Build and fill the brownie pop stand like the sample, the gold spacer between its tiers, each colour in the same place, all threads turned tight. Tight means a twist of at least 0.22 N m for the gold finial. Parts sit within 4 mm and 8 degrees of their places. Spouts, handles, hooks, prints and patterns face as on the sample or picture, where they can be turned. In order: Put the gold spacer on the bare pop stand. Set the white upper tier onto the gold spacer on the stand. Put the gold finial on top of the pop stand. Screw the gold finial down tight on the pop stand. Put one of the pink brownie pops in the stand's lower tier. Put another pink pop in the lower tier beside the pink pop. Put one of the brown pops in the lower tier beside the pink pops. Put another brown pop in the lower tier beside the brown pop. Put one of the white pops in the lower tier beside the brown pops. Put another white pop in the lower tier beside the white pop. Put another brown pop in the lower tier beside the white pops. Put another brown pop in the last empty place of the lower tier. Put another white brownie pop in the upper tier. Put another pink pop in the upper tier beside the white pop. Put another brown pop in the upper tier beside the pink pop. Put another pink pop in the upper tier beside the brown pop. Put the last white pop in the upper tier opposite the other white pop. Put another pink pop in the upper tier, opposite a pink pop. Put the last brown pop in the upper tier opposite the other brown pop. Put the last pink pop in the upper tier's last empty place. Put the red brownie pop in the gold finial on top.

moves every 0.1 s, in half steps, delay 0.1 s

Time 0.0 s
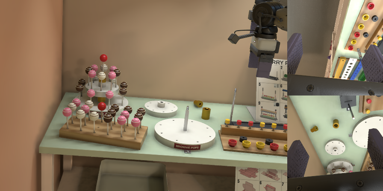C520 R627582684500600500499500400094e698554721 L601589580500600500501500600094e660546523

hold
B502500503
B508500509
B516500519
B525500529
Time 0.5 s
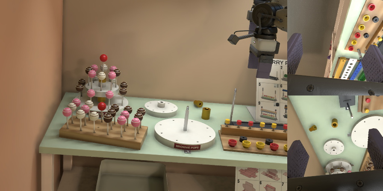C520 R622582681500600500502500400094e691554720 L599589576500600500498500600094e659546521

B532499539
B540498547
B547496555
B554494562
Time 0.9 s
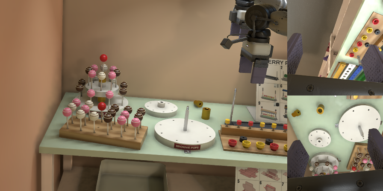C520 R601582668500600500513500401094e671554715 L590589561500600500487500599094e656546514

B560491568
B564487573
B567482576
B568478579
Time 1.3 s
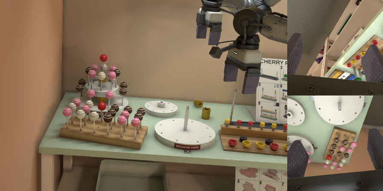C520 R560582638500600500535500406094e613554697 L574589531500600500465500594094e649546499

B568474580
B567470580
B563467578
B558465576
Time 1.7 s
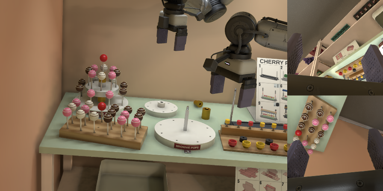C520 R529582610500600500554500416094e575554681 L564589508500600500446500584094e645546493

B553464572
B547465567
B540466560
B533468553
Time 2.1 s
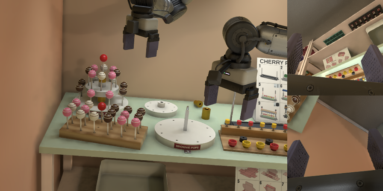C520 R504581581500600500570500428094e533554659 L560589488500600500430500572094e642546489

B527472545
B521477537
B515483527
B509489518
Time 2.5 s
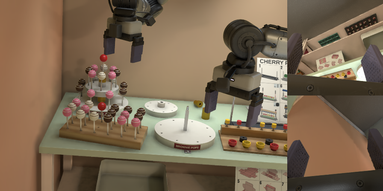C520 R492581563500600500579500438094e507554641 L559589479500600500421500562094e641546490

hold
hold
hold
hold
